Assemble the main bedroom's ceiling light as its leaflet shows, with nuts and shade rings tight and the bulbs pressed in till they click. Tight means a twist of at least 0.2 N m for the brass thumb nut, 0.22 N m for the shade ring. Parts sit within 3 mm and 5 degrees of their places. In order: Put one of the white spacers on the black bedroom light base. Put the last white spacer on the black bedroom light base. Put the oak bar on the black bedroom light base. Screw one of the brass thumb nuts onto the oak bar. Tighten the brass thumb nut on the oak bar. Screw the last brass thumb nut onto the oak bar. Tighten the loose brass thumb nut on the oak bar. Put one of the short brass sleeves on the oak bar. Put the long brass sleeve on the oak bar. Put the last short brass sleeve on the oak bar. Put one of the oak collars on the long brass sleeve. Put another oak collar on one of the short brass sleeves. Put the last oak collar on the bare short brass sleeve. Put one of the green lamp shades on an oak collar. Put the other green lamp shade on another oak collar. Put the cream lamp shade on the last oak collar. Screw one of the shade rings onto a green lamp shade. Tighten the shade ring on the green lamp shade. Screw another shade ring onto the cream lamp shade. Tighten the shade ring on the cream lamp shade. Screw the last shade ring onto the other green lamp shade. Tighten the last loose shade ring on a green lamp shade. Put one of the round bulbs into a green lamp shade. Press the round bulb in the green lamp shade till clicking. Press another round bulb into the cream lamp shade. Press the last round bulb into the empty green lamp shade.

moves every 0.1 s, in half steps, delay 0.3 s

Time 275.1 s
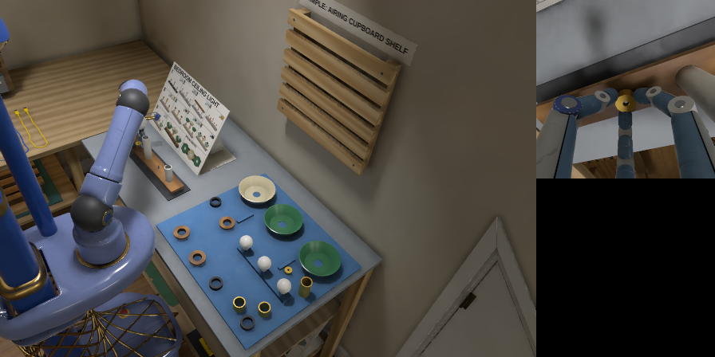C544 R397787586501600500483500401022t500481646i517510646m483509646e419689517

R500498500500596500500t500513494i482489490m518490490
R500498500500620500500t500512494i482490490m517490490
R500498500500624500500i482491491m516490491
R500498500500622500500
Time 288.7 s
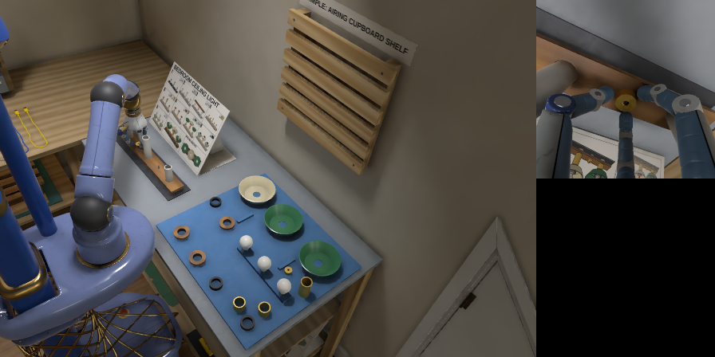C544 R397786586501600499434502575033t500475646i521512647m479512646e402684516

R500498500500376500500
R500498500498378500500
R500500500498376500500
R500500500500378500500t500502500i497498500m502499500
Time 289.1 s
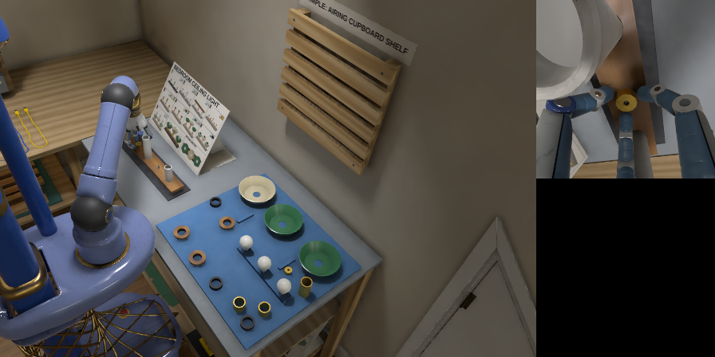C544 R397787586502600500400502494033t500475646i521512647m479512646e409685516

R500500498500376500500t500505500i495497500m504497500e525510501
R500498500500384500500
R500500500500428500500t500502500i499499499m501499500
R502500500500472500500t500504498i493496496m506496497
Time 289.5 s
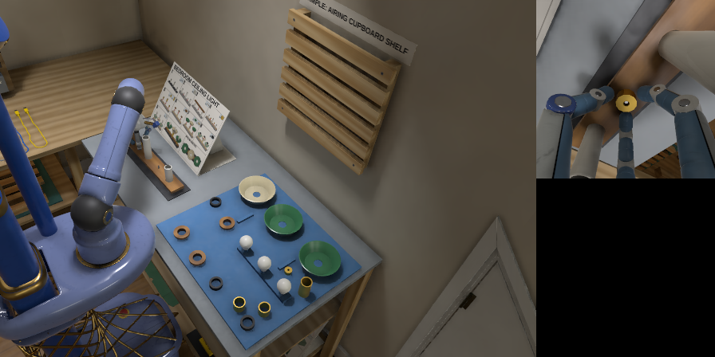C544 R397787587502600499433501426032t500476646i521512647m480512646e416687517

Rt500510495i485491492m515492492
Rt500517492i478487487m523488487
Rt500511495i484491491m517491491
Rt500510496
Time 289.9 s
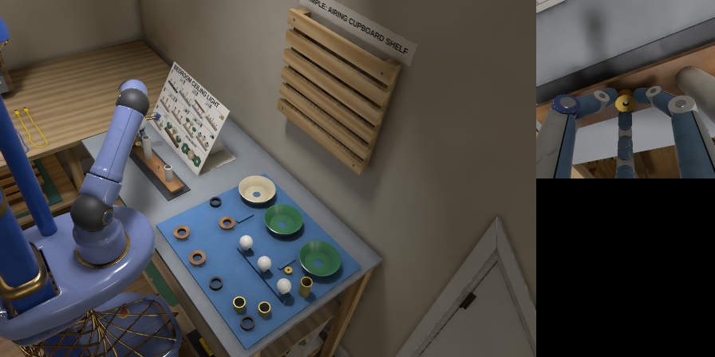C544 R397787586502600499483500402023t500480646i517510646m482510646e419689517

R500498500500508500500t500511495i482490490m519490490
R500498500500550500500t500513493i480489488m521489488
R500498500500596500500m520489488
R500498500500618500500t500514493i479489487m521488487
R500498500502622500500t500516492i476487485m523486485
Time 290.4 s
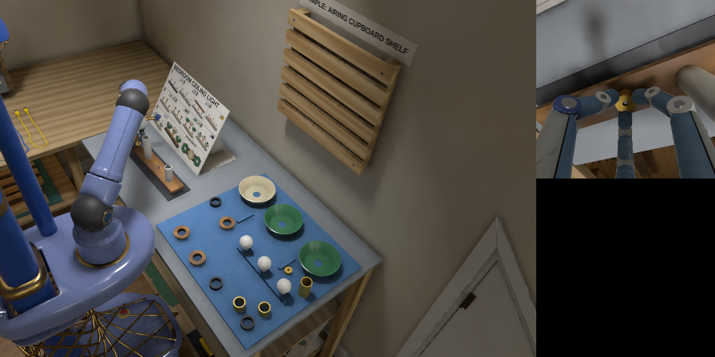C544 R397787586502600499477500403019t500483645i515508645m484509646e419689517

R500498500502624500500t500519490i473486482m526485482
R500500500500624500500t500520489i472485480m527484480
R500498500500624500500m527484481
R500498500500624500500t500519489i472486481m526485481
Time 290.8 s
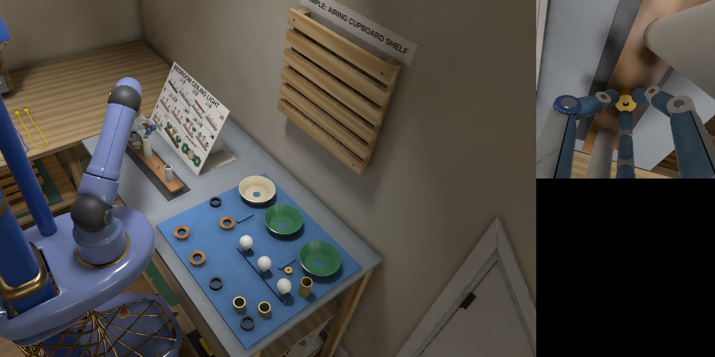C544 R397787586502600499418501443019t500483645i515508645m484509646e413686517

R500500500500624500500m526485482
R500500500500624500500
R500498500500624500500
R500500500500624500500i471486480m526484481
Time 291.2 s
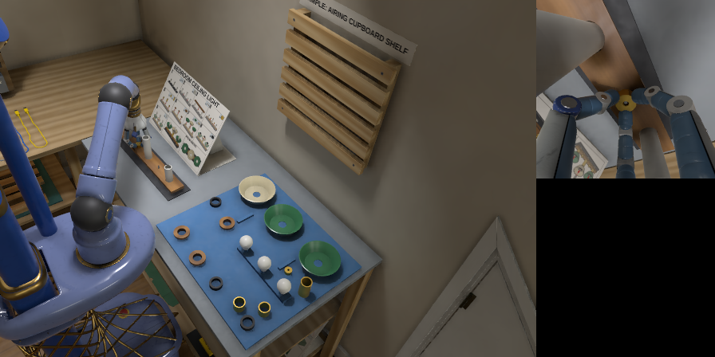C544 R397787586501600499408501540019t500483645i515508645m485509645e407684516

R502500500500622500500
R502500500500622498500
R502500500500624498500
R502500500500626498500e459502498
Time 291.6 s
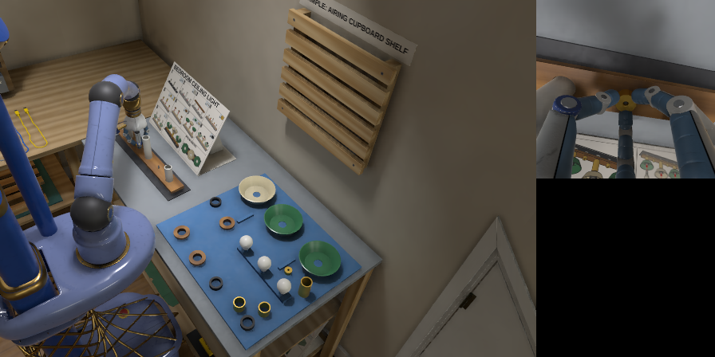C544 R397787586501600499474501596018t500483645i515508645m485509645e400684516

R502500498502624500500
R502500498502622500500
R502500498500622498500
R502500498498624498500
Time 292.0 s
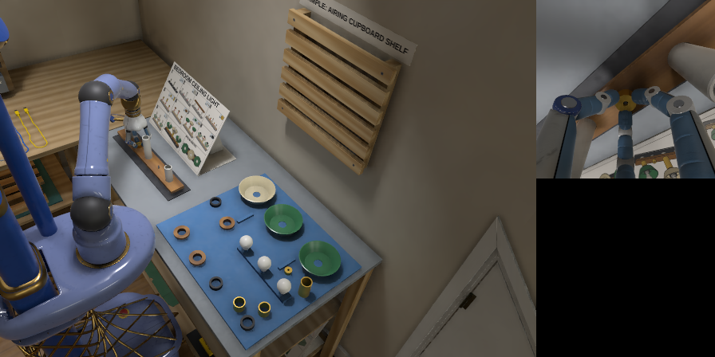C544 R397787586501600499559500581019t500483645i515508645m484508645e393684516

R502500498500624500500
R502500498500624500500t500520488i470486479m527484480
R502500498500622498500
R502500498500624498500
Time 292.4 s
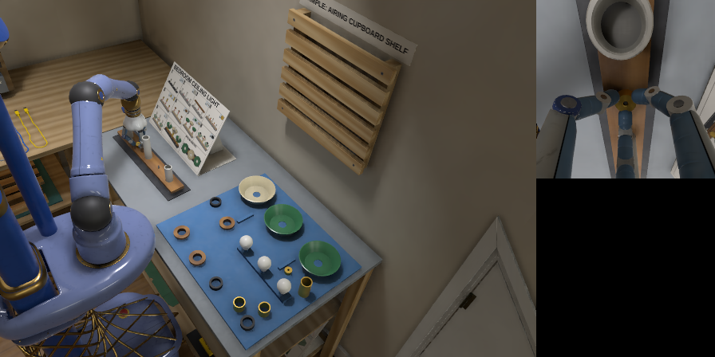C544 R397786587501600499600499504019t500483645i515508645m484508645e386685516

R501500496500624498500t500522488m528484479
R500500498500624500500i469485477m529483478
R500500498500624500500t500523487m530484478e464520501
R500500498500616498500t500517491i476488484m523487485
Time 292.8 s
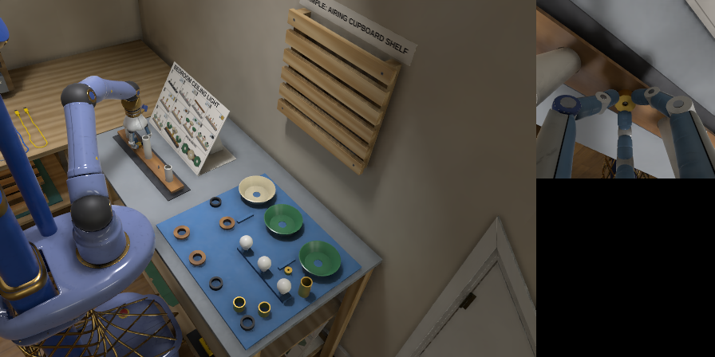C544 R397786587501600499574499433018t500483645i515508645m484508645e380687516

R500500498500576498500t500506497i491495496m509495496
Rt500499500i501500500m499500500
Rt500499500i501501500
Rt500499500i501501500m499501500
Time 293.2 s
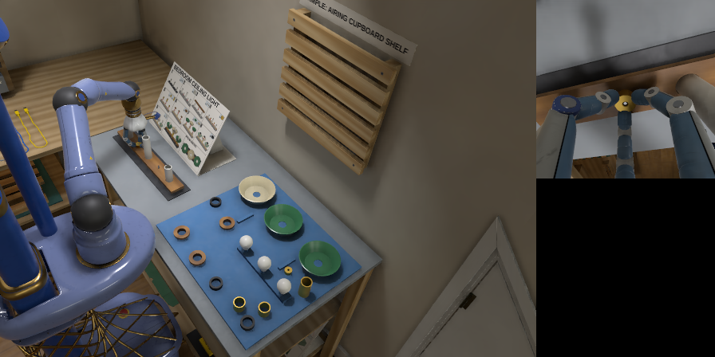C544 R396786587501600499488500401019t500483645i514508645m484508645e373690516

Rt500499500i501501500m499501500
Rt500499500
hold
R500500500500494500500
R500498500500454500500
R500496500498412502500
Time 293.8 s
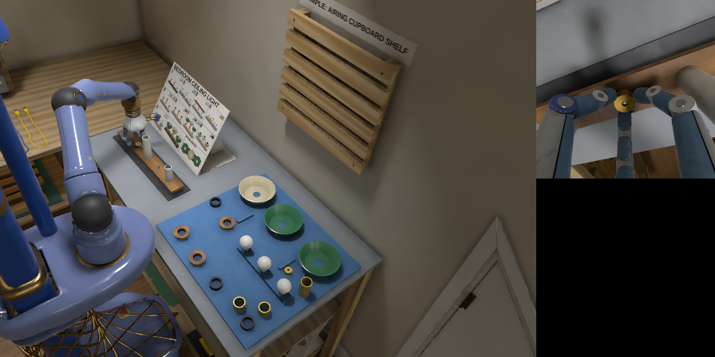C544 R396786586501600499483500401025t500479645i517509646m481509646e372691516

R502496500498390502500
R502496500500386500500
R500496500502386500500
R500496498500384500500
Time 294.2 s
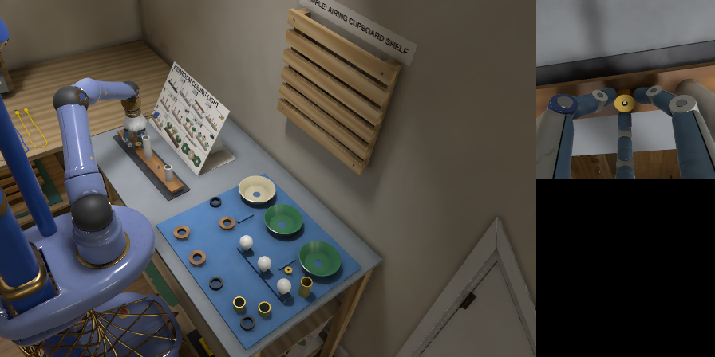C544 R396786586501600499515499401025t500479645i517510646m481509646e374690516

R500494500500384502500
R500496500498386502500i501501500m499501500
R500496500500386500500
R500496500500394500500t500500501i499500501m502500501
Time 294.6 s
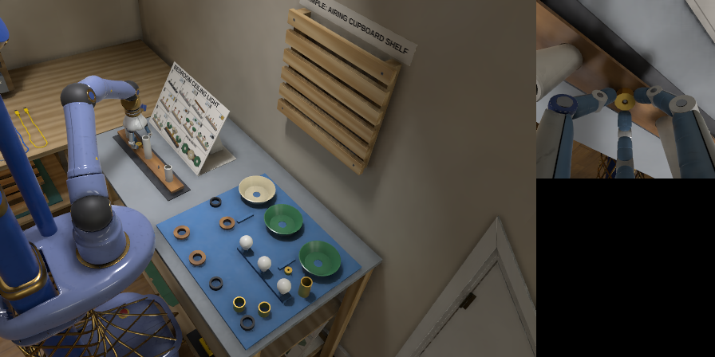C544 R397786586502600499583498444025t500479645i517510646m481509646e381686515

R500496500500432500500t500502502i497499501m504499501
Rt500502501e500500502
R500500500500496500500t500504500i496497500m505498500
Rt500504499i495497498m505497498
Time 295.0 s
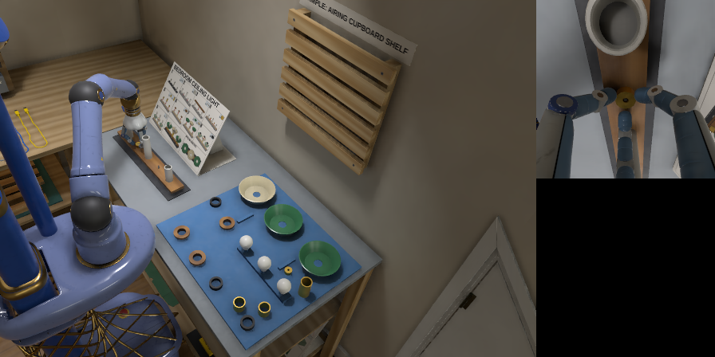C544 R397785586501600499598499522026t500479646i518510646m481510646e387684515

Rt500506497i492495496m508495496
Ri493496496m507496496
Rt500506498i493496497
Rm505497497
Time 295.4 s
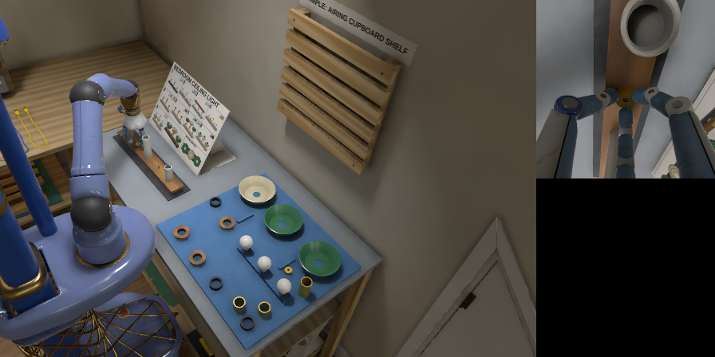C544 R397785586502600500594499533019t500482647i515509647m485509647e387684515

Rt500503499i493496497m506497497
Ri492495496m508496496
Rt500504498i491495495m509495496
R500508498t500505498i490494495m510495495
R498516500498502500500t500506497i489494494m511494494
R498520500498510500500t500507497i488493494m512494494
R498524500500522500500i487493493m513493493
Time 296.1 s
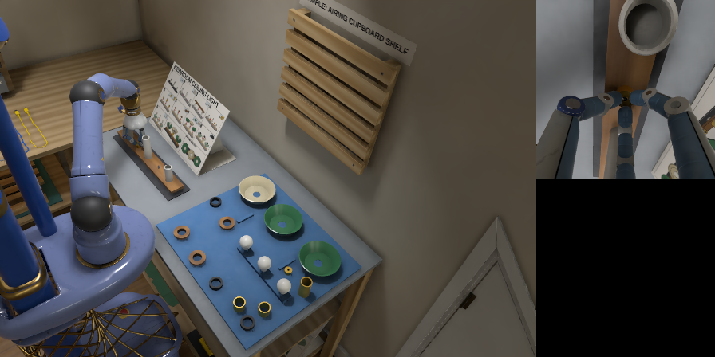C544 R397785586502600500594499533011t500487645i512507645m488506645e387683515

R498524498500540500500t500509496i486492492m514493492
R498524500498558500500i485491491m515492491
R498524500498572500500t500510495i484491490m516491491
R500524500498584500500t500511495i483490490m517491490
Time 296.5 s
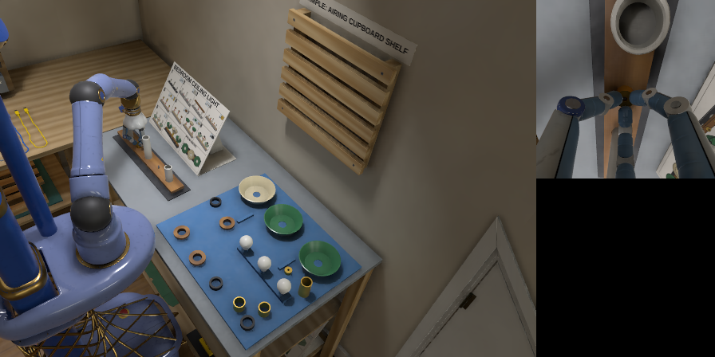C544 R397785586501600500597499526011t500487645i512507645m488506645e387684515

R500524502500590500500t500512494i482490489m518490489
R500524502500590500500t500513493i481489488m519490488
R500524502500582500500i480489487m520489487
R501524504498574498500t500514492i479488486
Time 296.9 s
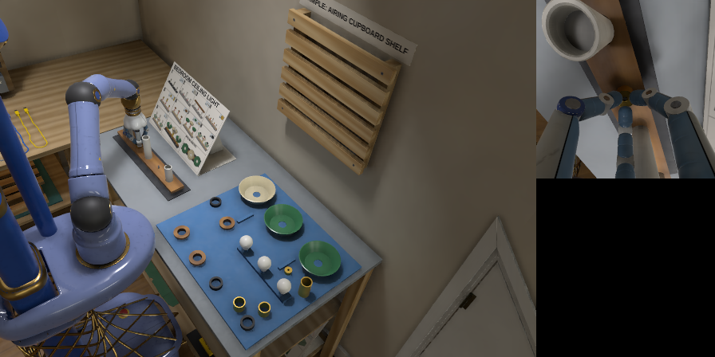C544 R397785586501600500598499478011t500487645i513507645m488506645e384685515

R503524504498562498500t500515492i478488486m521488486
R503524504500554500500i477487485m522487485
R503524504500548500500t500516491i476487484m523487484
R505524503498542500500t500517490i475486483m524486483
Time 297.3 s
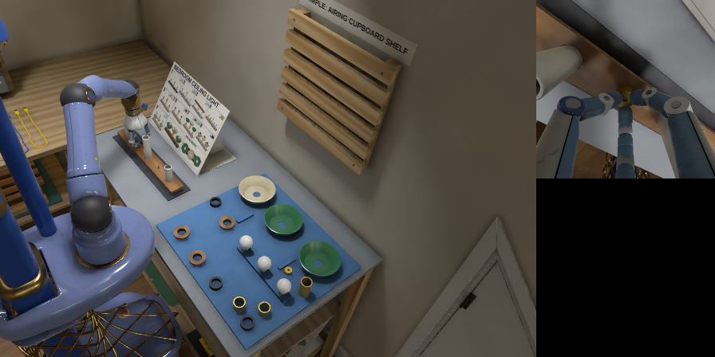C544 R397785586501600500569499428011t500487644i513507645m488507645e379687515

R505524503498536498500t500518490i474486482m525486482
R505524503500530498500t500519489i473485481m525485481
R505524503500520500500i472485480m526485480
Rt500520488i471485479m527484479
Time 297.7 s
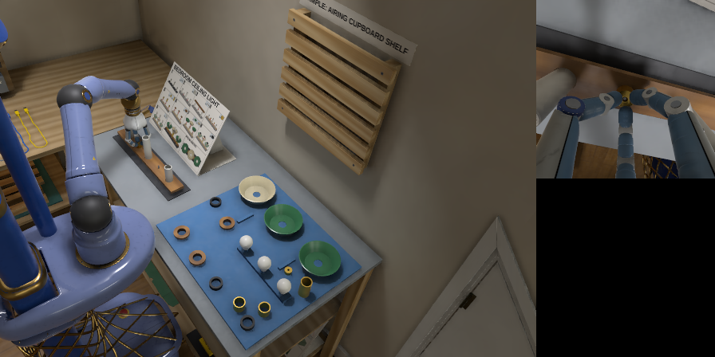C544 R396785586500600499542499409011t500487644i513507645m488507645e377688516

Rt500521487i470484478m527483478
Rt500522487i469484477m528483477
Rt500522486i469484476m529482476
R505516503
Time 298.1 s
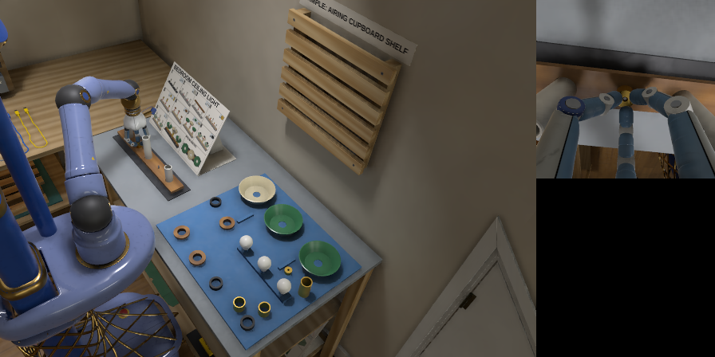C544 R396785586500600500530499405012t500487644i513506645m489507645e376688516

R503510504
R501506504t500515491i477488484m521487484
R501498504t500501498i493498496m504497496
R503480504t500490502i506505501m492504501
R503454504t500488503i508507502m489505502
R502426500t500489503i510506502e496474480
